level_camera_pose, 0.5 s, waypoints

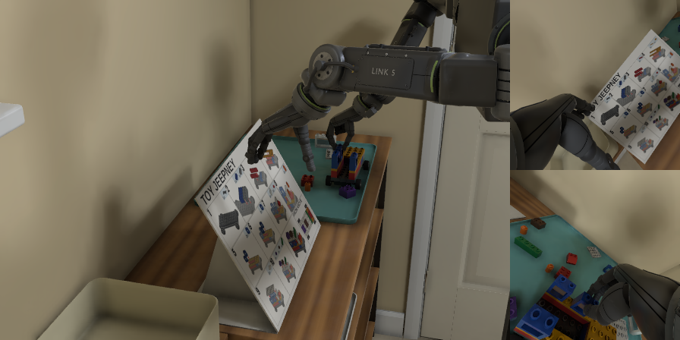R 221 688 1675, -4 100 0, -92 -4 39, 11, tips 13 27 104, 20 49 106, 6 51 105, -9 36 47, -18 35 42. L 44 452 1036, 0 100 0, 88 0 -48, 81, tips 13 10 103, 18 -89 104, 3 -90 105, -11 -90 102, -24 -88 86. Base. Camera 1570, 0 41 91, 100 1 0
R555672669496600500408496539011t500500500i500500500m500500500r500500500l500500500 L511613509500600500588500452081t500500500i500500500m500500500r500500500l500500500 B500500500

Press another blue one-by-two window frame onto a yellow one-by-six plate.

R551665672496600499407496537023t500493500i500508500m500506500r500499501l500499501
